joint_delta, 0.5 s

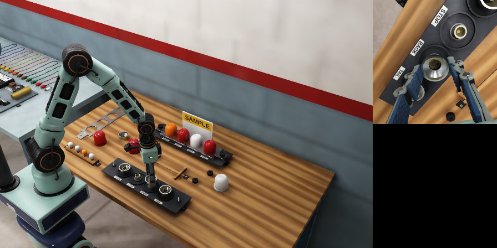R joints 17 24 -17 128 14 30 -8, 342 -203 82, 0 0 -100, 61 79 0, 49. Torso joints 439. Base. Camera -475 -1001 1190, 65 48 -59, 59 -81 -1

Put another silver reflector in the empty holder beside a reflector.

R514526515504516471485497 B500500500
